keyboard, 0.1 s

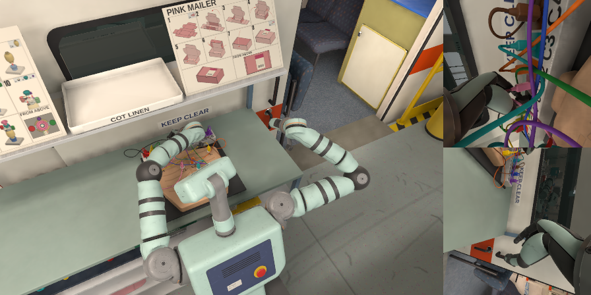R 236 917 896, 34 73 59, -85 -3 52, 16, tips 12 19 104, 13 59 105, 6 37 62. L -266 1026 890, -64 73 -24, 35 0 -94, 0, tips 10 -33 103, 13 -51 105, 5 -38 53. Base. Camera 1096, -1 76 65, 100 2 0

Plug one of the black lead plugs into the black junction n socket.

L> f1
